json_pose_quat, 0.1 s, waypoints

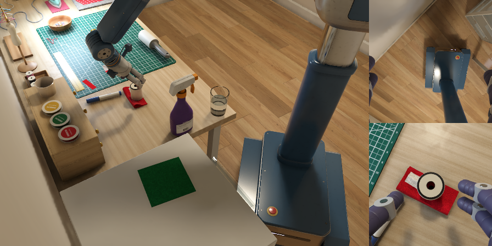R 158 -714 102, -45 15 -88, 32 95 0, 66, tips 0 -42 146, 12 41 147, -12 41 146. L 544 226 485, 0 0 -100, 0 -100 0, 126, tips 0 75 145, 12 -74 147, -12 -74 147. Camera 1030 -306 859, -67 -16 -72, -23 97 0
{"right": {"position": [0.158, -0.714, 0.102], "rotation": [0.240, -0.160, -0.957, -0.038], "gripper": 0.066, "thumb": [0.000, -0.042, 0.146], "index": [0.012, 0.041, 0.147], "middle": [-0.012, 0.041, 0.146]}, "left": {"position": [0.544, 0.226, 0.485], "rotation": [0.000, -1.000, 0.000, 0.001], "gripper": 0.126, "thumb": [0.000, 0.075, 0.145], "index": [0.012, -0.074, 0.147], "middle": [-0.012, -0.074, 0.147]}}

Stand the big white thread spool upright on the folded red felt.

{"right": {"position": [0.219, -0.725, 0.150], "rotation": [0.242, -0.160, -0.956, -0.038], "gripper": 0.067, "thumb": [0.000, -0.043, 0.145], "index": [0.012, 0.042, 0.147]}, "left": {"position": [0.546, 0.225, 0.485]}}
